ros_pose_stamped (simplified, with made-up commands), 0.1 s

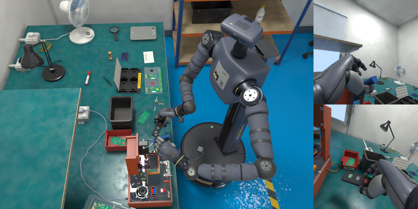R 471 15 149, 41 9 -91, 74 -61 28, 20, tips 16 22 124, 15 69 125, 7 45 63, -11 43 55, -22 42 50. L 539 221 389, 10 -93 -34, -67 19 -72, 31, tips 16 -13 124, 15 -75 125, 6 -43 74, -10 -40 66, -21 -39 59. Base. Camera 760 838 1542, -19 -56 -81, -95 32 0
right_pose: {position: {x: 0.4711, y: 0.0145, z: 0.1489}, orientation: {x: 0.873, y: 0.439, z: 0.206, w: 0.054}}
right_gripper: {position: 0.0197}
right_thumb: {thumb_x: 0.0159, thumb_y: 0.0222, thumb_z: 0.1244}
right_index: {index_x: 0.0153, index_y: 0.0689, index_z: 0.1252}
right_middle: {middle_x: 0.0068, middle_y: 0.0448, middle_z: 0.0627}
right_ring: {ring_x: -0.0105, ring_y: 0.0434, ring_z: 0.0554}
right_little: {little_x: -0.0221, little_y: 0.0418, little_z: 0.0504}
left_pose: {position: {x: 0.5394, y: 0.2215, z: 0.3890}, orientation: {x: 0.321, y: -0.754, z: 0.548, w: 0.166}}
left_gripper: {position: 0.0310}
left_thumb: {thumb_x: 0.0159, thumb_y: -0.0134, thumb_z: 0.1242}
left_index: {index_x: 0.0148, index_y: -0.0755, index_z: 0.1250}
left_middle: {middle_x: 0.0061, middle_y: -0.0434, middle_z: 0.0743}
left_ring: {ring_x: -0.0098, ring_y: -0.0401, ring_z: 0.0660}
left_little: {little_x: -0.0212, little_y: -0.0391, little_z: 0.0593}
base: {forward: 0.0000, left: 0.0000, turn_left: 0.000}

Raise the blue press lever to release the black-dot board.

right_pose: {position: {x: 0.4793, y: 0.0127, z: 0.1291}, orientation: {x: 0.888, y: 0.401, z: 0.223, w: 0.033}}
right_gripper: {position: 0.0043}
right_thumb: {thumb_x: 0.0178, thumb_y: 0.0477, thumb_z: 0.1170}
right_index: {index_x: 0.0195, index_y: 0.0432, index_z: 0.1163}
right_middle: {middle_x: 0.0068, middle_y: 0.0449, middle_z: 0.0627}
right_ring: {ring_x: -0.0107, ring_y: 0.0437, ring_z: 0.0553}
right_little: {little_x: -0.0217, little_y: 0.0418, little_z: 0.0504}
left_pose: {position: {x: 0.5687, y: 0.2137, z: 0.4117}, orientation: {x: 0.360, y: -0.754, z: 0.509, w: 0.208}}
left_gripper: {position: 0.0142}
left_thumb: {thumb_x: 0.0159, thumb_y: -0.0228, thumb_z: 0.1234}
left_index: {index_x: 0.0153, index_y: -0.0749, index_z: 0.1248}
left_middle: {middle_x: 0.0060, middle_y: -0.0434, middle_z: 0.0739}
left_ring: {ring_x: -0.0098, ring_y: -0.0402, ring_z: 0.0661}
left_little: {little_x: -0.0204, little_y: -0.0393, little_z: 0.0592}
base: {forward: 0.0001, left: 0.0000, turn_left: 0.000}
